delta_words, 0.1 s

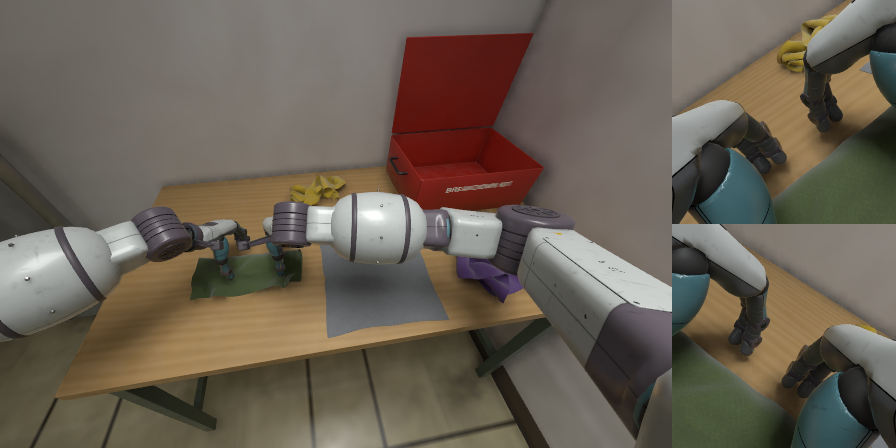R -170 585 464, -12 99 -2, -33 -2 95, 94, tips 22 1 153, 30 115 155, 5 115 155. L -281 586 453, 12 99 -1, -8 0 -100, 94, tips 22 0 153, 30 -115 155, 6 -115 154. Base. Head -12 45. Camera 1421, 0 71 71, 100 0 0

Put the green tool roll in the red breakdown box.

R down 4 tipaway 0 close 1t500501500i500500500m500500500 L down 3 near 1 tipaway 0 close 1t500499500i500500500m500500500 B500500500
